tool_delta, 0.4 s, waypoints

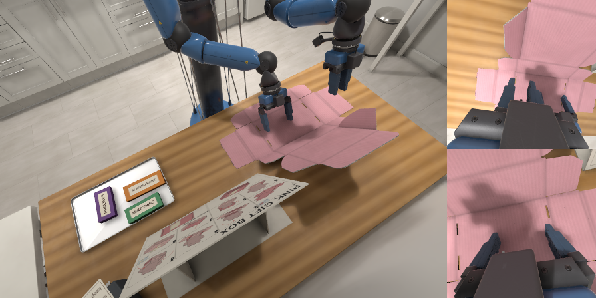R 170 659 475, 26 82 -50, -89 0 -46, 94. L 332 501 486, 15 94 -31, -90 0 -44, 28. Base. Camera 692, -6 87 48, 100 6 0

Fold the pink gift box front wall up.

R529483522500455500500 L403499494490496547479 B500500500
